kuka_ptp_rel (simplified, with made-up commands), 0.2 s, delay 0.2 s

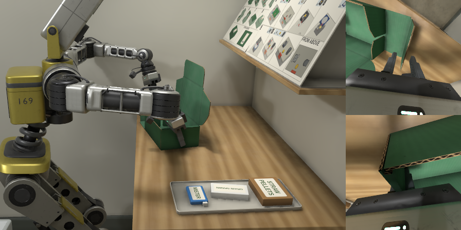R joints 89 30 -99 106 -114 76 -100, 476 -79 805, 35 1 -94, -2 100 0, 9. L joints 104 65 -104 103 -77 69 -143, 469 267 880, 18 -29 -94, -1 95 -30, 36. Torso joints 304. Base. Camera 6 -1334 1356, 31 90 -31, 95 -31 3

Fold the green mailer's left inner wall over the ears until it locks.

R: GRIP(6.7)
L: PTP_REL {A1 -0.54, A2 -0.19, A3 -0.18, A4 0.05, A5 -0.49, A6 -0.62, A7 0.34}
L: GRIP(21.2)
